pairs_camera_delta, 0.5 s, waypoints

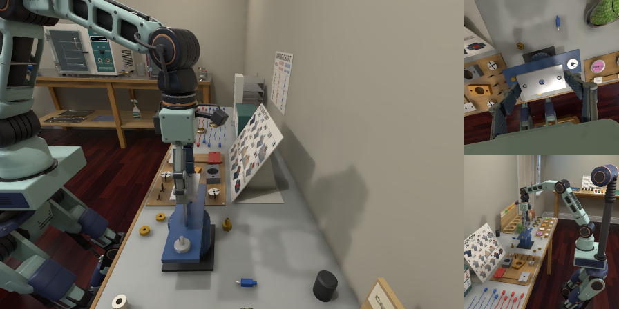R -108 65 501, -3 88 47, 4 47 -88, 105. Base. Camera 514, 3 -88 -47

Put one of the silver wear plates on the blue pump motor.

position x=+0 y=+10 z=+5 rotation rx=+0.6 ry=+0.0 rz=+0.3 grip=-6 | base forward=+0 left=+0 turn_left=+0.0
